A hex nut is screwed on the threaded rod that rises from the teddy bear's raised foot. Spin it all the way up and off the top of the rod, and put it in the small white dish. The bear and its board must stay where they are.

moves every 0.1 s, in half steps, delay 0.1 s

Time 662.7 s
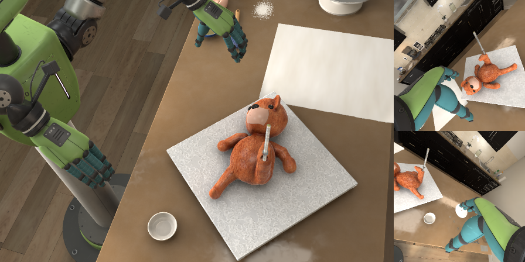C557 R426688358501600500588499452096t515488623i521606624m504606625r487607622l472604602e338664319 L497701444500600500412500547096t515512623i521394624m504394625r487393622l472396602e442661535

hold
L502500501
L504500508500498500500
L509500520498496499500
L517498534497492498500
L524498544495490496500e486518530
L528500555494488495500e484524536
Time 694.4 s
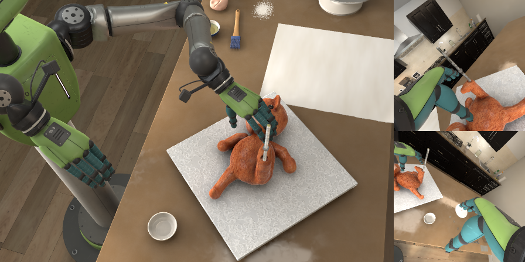C557 R426688358501600500588499452096t515488623i521606624m504606625r487607622l472604602e338664319 L516734400525594477430534563096t515512623i519396624m504394625r487393622l472396602e475726506

L448500443i503496499
L477502497
L512500556
L549500567
L566500539
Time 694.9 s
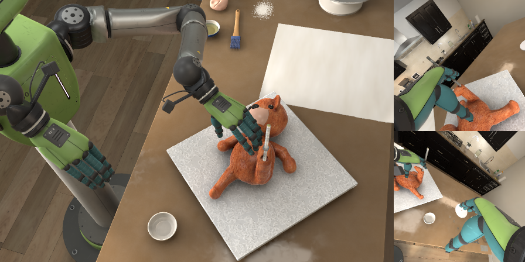C557 R426688358501600500588499452096t515488623i521606624m504606625r487607622l472604602e338664319 L508734396526594477430534563096t515512623i522394624m504394625r487393622l472396602e476727503

L525500491e502494494
L474498459e509496463
L444498438e511500445
L448500443e510502449
L475502496e500500497
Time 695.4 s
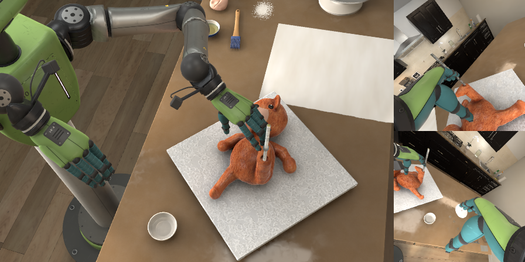C557 R426688358501600500588499452096t515488623i521606624m504606625r487607622l472604602e338664319 L510733394525594477430534562096t515512623i521395624m503397625r487393622l472396602e476726501

L512502553e491498554
L550500565
L564498538
L523500493
L472500458
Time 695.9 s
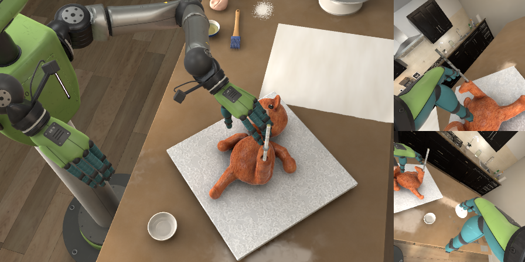C557 R426688358501600500588499452096t515488623i521606624m504606625r487607622l472604602e338664319 L515733401525594477430534563096t515512623i522395624m504394625r487393622l472396602e475726507

L446498437i501498499
L448500443i501496499
L475502496
L510500551e491492554
L549498567i500501500
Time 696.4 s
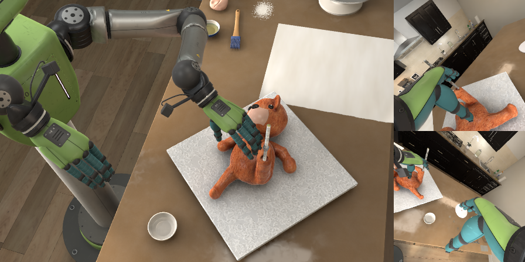C557 R426688357501600500588499452096t515488623i521606624m504606625r487607622l472604602e338664319 L506733392526594477430534563096t515512623i521394624m504394625r487394622l472396602e477727499

L563498540
L526500493
L474500456
L444500438
L446502442i502498500
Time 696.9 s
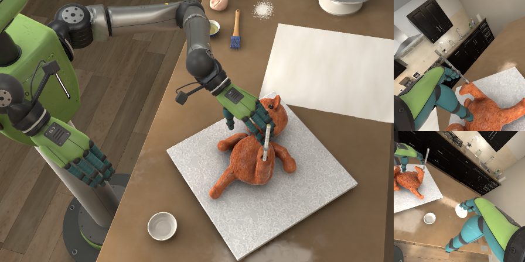C557 R426688358501600500588499452096t515488623i521606624m504606625r487607622l472604602e338664319 L513733398525594477430534562096t515512623i519398625m504394625r487393622l472396602e476726504

L474502495i501499500
L509500553e491492554
L549498567i500499500
L564498538
L526500493
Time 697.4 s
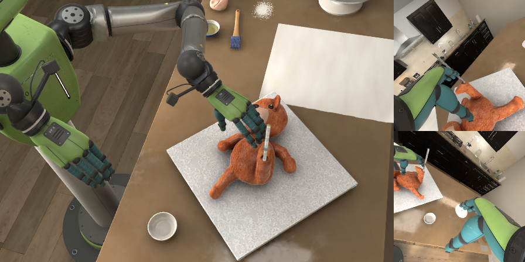C557 R426688358501600500588499452096t515488623i521606624m504606625r487607622l472604602e338664319 L511733400526594477430534563096t515512623i522394624m504394625r487393622l472396602e475726506

L475500457
L446500437
L446502439
L474502495
L509500553e491492554
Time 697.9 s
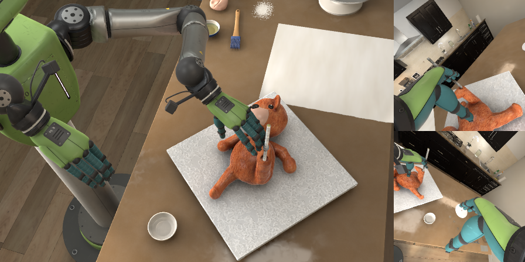C557 R426688358501600500588499452096t515488623i521606624m504606625r487607622l472604602e338664319 L507733391526594477430534562096t515512623i521395625m504394625r487395622l472396602e477727498

L548498566
L564498538
L526502493
L474500459
L443498437
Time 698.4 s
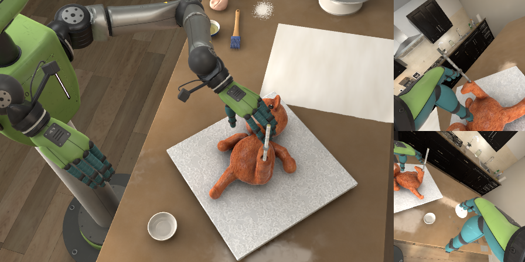C557 R426688358501600500588499452096t515488623i521606624m504606625r487607622l472604602e338664319 L516733400525594477430534563096t515512623i520396625m504394625r487393622l472396602e475726506

L446500439
L477502497
L511500554e491494557
L548500566e489490563
L565500541
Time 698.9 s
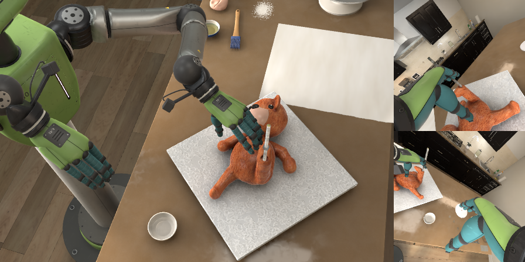C557 R426688358501600500588499452096t515488623i521606624m504606625r487607622l472604602e338664319 L508733396526594477430534563096t515512623i521395625m504394625r487393622l472396602e476726503

L525500491
L474500456
L443500437
L446502439
L474500495
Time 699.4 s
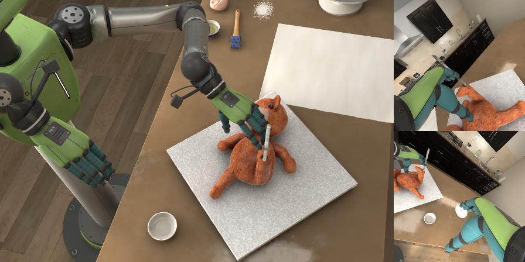C557 R426688358501600500588499452096t515488623i521606624m504606625r487607622l472604602e339664319 L510732394525594477429534562096t515512623i521396625m502397625r487393622l472396602e477726501

L509498553
L549498567e489492563
L566500539
L526500493
L474500459
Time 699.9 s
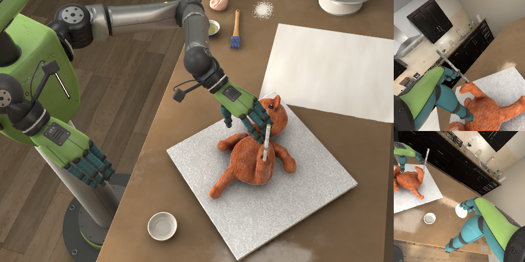C557 R426688358501600500588499452096t515488623i521606624m504606625r487607622l472604602e338664319 L515732401525594477430534563096t515512623i521395625m504394625r487393622l472396602e475726507

L443500437
L446502439
L474502495
L509500553e491494554
L549498567e489490563
